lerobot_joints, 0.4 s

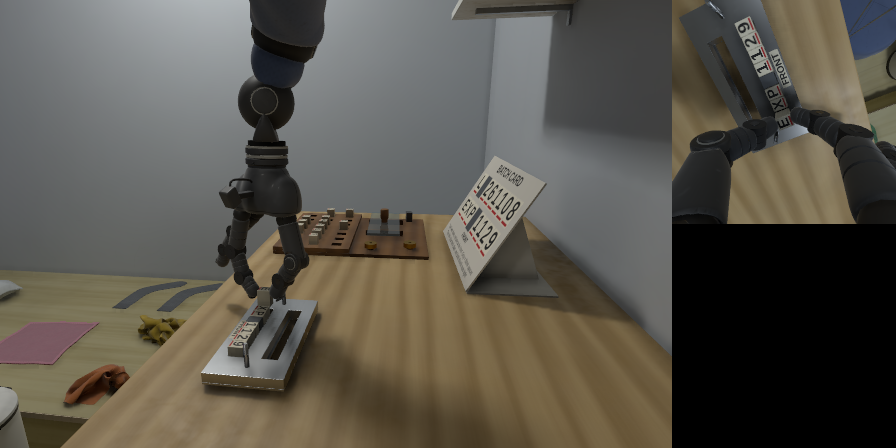R joints 90 107 -124 126 -65 -16 39, 267 -632 861, -6 3 -100, 41 91 0, 63, tips 0 -19 176, 15 16 178, -15 118 160. Torso joints 835. Base. Camera -299 -848 1122, 94 18 -27, 19 -98 -1
{"j1.pos": 90.4, "j2.pos": 106.7, "j3.pos": -123.6, "j4.pos": 125.6, "j5.pos": -65.2, "j6.pos": -16.4, "j7.pos": 39.2, "grip.pos": 42, "thumb_x.pos": 0.0, "thumb_y.pos": -18.6, "thumb_z.pos": 175.9, "index_x.pos": 15.2, "index_y.pos": 16.3, "index_z.pos": 177.9, "middle_x.pos": -15.2, "middle_y.pos": 118.3, "middle_z.pos": 160.3, "t1.pos": 835.2, "forward.pos": 0.0, "left.pos": 0.0, "turn_left.pos": 0.0}

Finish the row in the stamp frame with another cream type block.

{"j1.pos": 90.1, "j2.pos": 106.8, "j3.pos": -124.0, "j4.pos": 125.5, "j5.pos": -64.5, "j6.pos": -16.7, "j7.pos": 38.8, "grip.pos": 32, "thumb_x.pos": 0.0, "thumb_y.pos": -13.8, "thumb_z.pos": 174.1, "index_x.pos": 15.2, "index_y.pos": 8.7, "index_z.pos": 175.0, "middle_x.pos": -15.2, "middle_y.pos": 118.5, "middle_z.pos": 160.1, "t1.pos": 835.2, "forward.pos": 0.0, "left.pos": 0.0, "turn_left.pos": 0.0}
